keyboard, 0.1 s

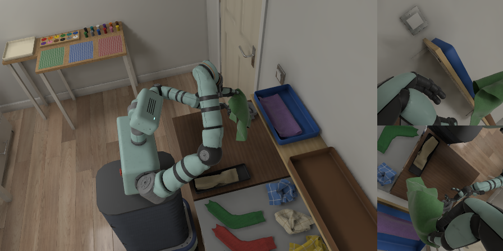R 110 887 900, 90 40 15, -43 83 35, 0, tips 14 32 105, 17 42 106, 4 39 105. L 72 1172 1049, 22 -21 -95, -97 1 -22, 34, tips 12 -16 104, 18 -62 105, 4 -63 105. Base. Camera 2262, -7 76 64, 100 9 0

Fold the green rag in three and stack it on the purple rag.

R> d1 r1 k2 q4 l1 L> f1 s3
